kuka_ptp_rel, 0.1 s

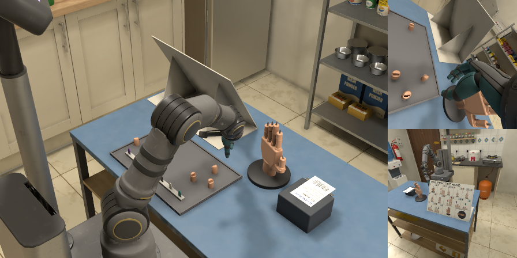R joints 28 24 40 110 15 19 -48, 510 123 130, 0 0 -100, 77 64 0, 28, tips 13 19 105, 20 60 105, 5 60 106. Torso joints 575. Base. Camera -356 -737 1111, 52 61 -59, 76 -65 0

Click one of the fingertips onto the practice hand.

PTP_REL {A1 -0.81, A2 2.53, A3 0.20, A4 -0.67, A5 -1.12, A6 -0.45, A7 -1.86}
